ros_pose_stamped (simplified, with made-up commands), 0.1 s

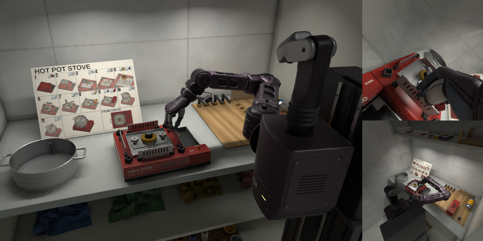R 298 -388 109, 9 1 -100, 95 30 9, 0, tips 12 33 105, 19 46 105, 6 44 106, -9 36 47, -18 35 43. Base. Camera 407 556 643, -13 -87 -47, -99 14 1
pose: {position: {x: 0.2984, y: -0.3876, z: 0.1090}, orientation: {x: 0.590, y: 0.806, z: 0.033, w: 0.033}}
gripper: {position: 0.0000}
thumb: {thumb_x: 0.0123, thumb_y: 0.0334, thumb_z: 0.1046}
index: {index_x: 0.0192, index_y: 0.0458, index_z: 0.1049}
middle: {middle_x: 0.0058, middle_y: 0.0440, middle_z: 0.1061}
ring: {ring_x: -0.0086, ring_y: 0.0359, ring_z: 0.0466}
little: {little_x: -0.0185, little_y: 0.0355, little_z: 0.0425}
base: {forward: 0.0000, left: 0.0000, turn_left: 0.000}

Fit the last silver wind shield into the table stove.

pose: {position: {x: 0.2992, y: -0.3881, z: 0.1073}, orientation: {x: 0.590, y: 0.806, z: 0.033, w: 0.033}}
gripper: {position: 0.0003}
thumb: {thumb_x: 0.0118, thumb_y: 0.0435, thumb_z: 0.1009}
index: {index_x: 0.0187, index_y: 0.0425, index_z: 0.1037}
middle: {middle_x: 0.0050, middle_y: 0.0375, middle_z: 0.1030}
ring: {ring_x: -0.0087, ring_y: 0.0360, ring_z: 0.0463}
little: {little_x: -0.0180, little_y: 0.0350, little_z: 0.0426}
